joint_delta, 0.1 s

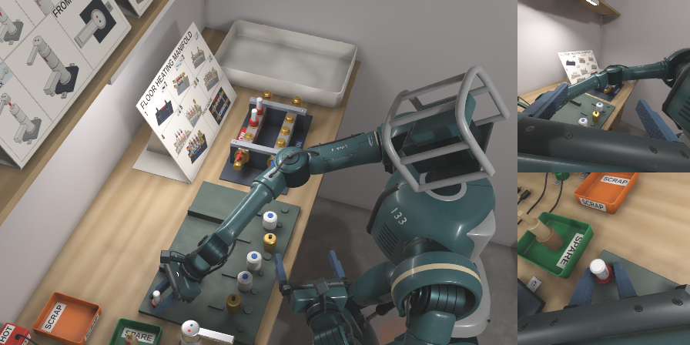R joints 77 -6 -95 48 -129 41 47, 665 119 828, 64 31 -70, 43 -90 0, 31. L joints 12 38 21 137 -64 72 -31, 322 160 1113, 23 -97 -7, -97 -22 -12, 110. Torso joints 333. Base. Camera 431 953 2241, 0 -68 -74, -100 -5 4

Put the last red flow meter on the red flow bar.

R501501500503498501503469
